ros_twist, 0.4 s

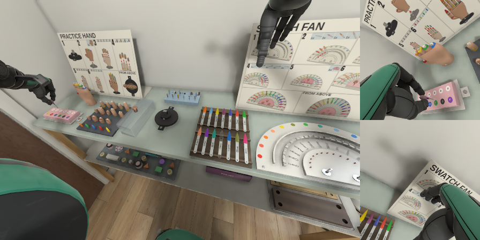R 602 4 257, 0 0 -100, 100 0 0, 96, tips 15 -12 123, 21 106 124, 4 106 125, -13 107 122, -28 104 102. L 351 714 127, -9 33 -94, -88 -46 -8, 0, tips 15 -37 125, 16 -58 125, 6 -44 69, -10 -40 62, -22 -39 56. Camera 181 37 403, 61 35 -71, 40 -91 -10

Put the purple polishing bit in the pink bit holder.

right_twist: {linear: {x: 0.000, y: 0.000, z: 0.000}, angular: {x: 0.00, y: 0.00, z: 0.00}}
right_gripper: {position: 0.096}
right_thumb: {thumb_x: 0.000, thumb_y: 0.000, thumb_z: 0.000}
right_index: {index_x: 0.000, index_y: 0.000, index_z: 0.000}
right_middle: {middle_x: 0.000, middle_y: 0.000, middle_z: 0.000}
right_ring: {ring_x: 0.000, ring_y: 0.000, ring_z: 0.000}
right_little: {little_x: 0.000, little_y: 0.000, little_z: 0.000}
left_twist: {linear: {x: -0.006, y: 0.008, z: -0.030}, angular: {x: 0.00, y: 0.00, z: 0.02}}
left_gripper: {position: 0.000}
left_thumb: {thumb_x: 0.000, thumb_y: 0.000, thumb_z: 0.000}
left_index: {index_x: 0.000, index_y: 0.000, index_z: 0.000}
left_middle: {middle_x: 0.000, middle_y: 0.000, middle_z: 0.000}
left_ring: {ring_x: 0.000, ring_y: 0.000, ring_z: 0.000}
left_little: {little_x: 0.000, little_y: 0.000, little_z: 0.000}
